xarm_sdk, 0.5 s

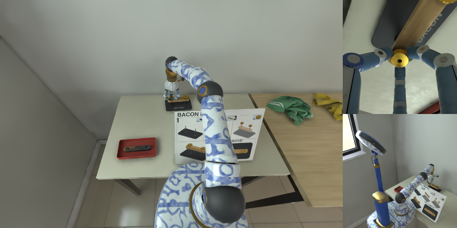R 673 140 945, 0 1 -100, -100 -10 0, 26, tips 0 -21 147, 18 10 147, -18 11 147. Base. Head -1 52. Camera 16 150 1595, 62 -1 -79, -1 -100 0
arm.set_servo_cartesian([672.7, 139.6, 945.2, -180.0, 0.7, -84.5])
arm.set_gripper_position(153)
arm.move_thumb(0.0, -20.9, 146.9)
arm.move_index(18.1, 10.0, 147.1)
arm.move_middle(-17.8, 10.6, 146.7)
base.move(0.0, 0.0, 0.0)
head.move(-0.8, 51.8)

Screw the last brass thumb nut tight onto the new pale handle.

arm.set_servo_cartesian([672.7, 139.5, 944.6, -180.2, 0.6, -123.2])
arm.set_gripper_position(46)
arm.move_thumb(0.0, -9.8, 140.9)
arm.move_index(3.1, 1.7, 138.6)
arm.move_middle(-4.7, 2.7, 138.7)
head.move(-0.9, 51.8)
